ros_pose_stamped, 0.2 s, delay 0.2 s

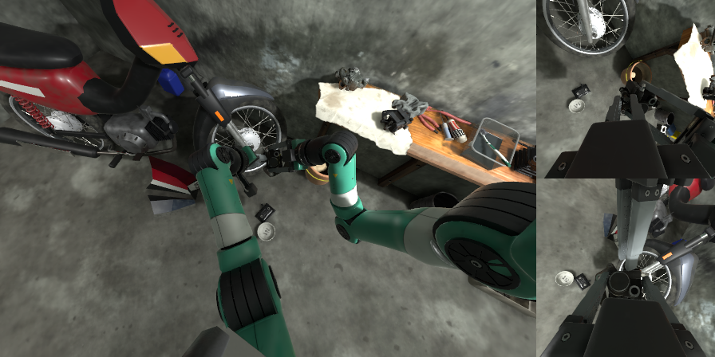R 360 -287 52, 66 8 -75, 56 -72 42, 61. L 385 -259 64, -8 -56 -82, -44 -72 53, 16. Base. Camera 228 -48 578, 19 -31 -93, -86 -51 0
right_pose: {position: {x: 0.3596, y: -0.2866, z: 0.0516}, orientation: {x: 0.861, y: 0.363, z: 0.341, w: 0.100}}
right_gripper: {position: 0.0606}
left_pose: {position: {x: 0.3848, y: -0.2591, z: 0.0636}, orientation: {x: 0.928, y: -0.228, z: 0.027, w: 0.295}}
left_gripper: {position: 0.0163}
base: {forward: 0.0000, left: 0.0000, turn_left: 0.000}

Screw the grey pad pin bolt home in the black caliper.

right_pose: {position: {x: 0.3601, y: -0.2860, z: 0.0541}, orientation: {x: 0.860, y: 0.364, z: 0.343, w: 0.100}}
right_gripper: {position: 0.0510}
left_pose: {position: {x: 0.3829, y: -0.2587, z: 0.0654}, orientation: {x: 0.939, y: 0.173, z: -0.103, w: 0.277}}
left_gripper: {position: 0.0166}
